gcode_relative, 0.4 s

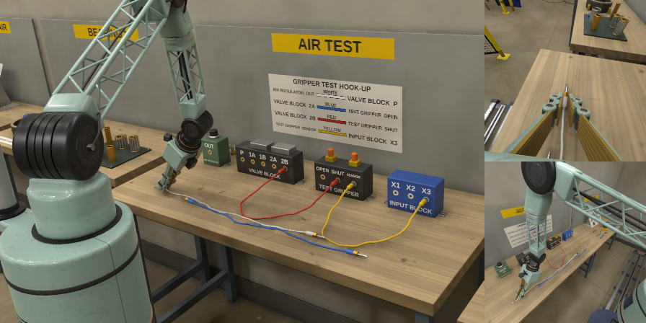R 702 473 30, -1 62 -79, 100 2 0, 12. Base. Camera -595 -1039 909, 70 60 -38, 62 -78 -10

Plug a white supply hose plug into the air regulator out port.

G91 G1 X16.5 Y0.7 Z43.7 A-0.3 B-0.3 C-8.2 S0.0
